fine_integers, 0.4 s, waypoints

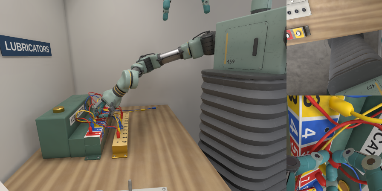R 614 -348 121, 56 -44 -70, 52 -47 71, 11, tips 0 -17 146, 11 -1 143, -13 2 145. L 383 -22 519, 0 0 -100, 0 -100 0, 142, tips 0 82 147, 71 -41 147, -71 -41 147. Base. Camera 713 440 384, -39 -89 -23, -91 40 -3
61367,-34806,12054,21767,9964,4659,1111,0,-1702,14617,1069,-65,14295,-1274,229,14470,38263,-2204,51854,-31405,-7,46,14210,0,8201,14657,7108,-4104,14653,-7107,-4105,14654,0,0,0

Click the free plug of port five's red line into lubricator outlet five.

61323,-34833,11743,21984,10087,4507,0,0,-1421,14507,-644,-200,13442,518,-249,13473,38241,-2207,51856,-31414,-6,53,14210,0,8202,14656,7110,-4105,14652,-7109,-4106,14652,-10,1,-4
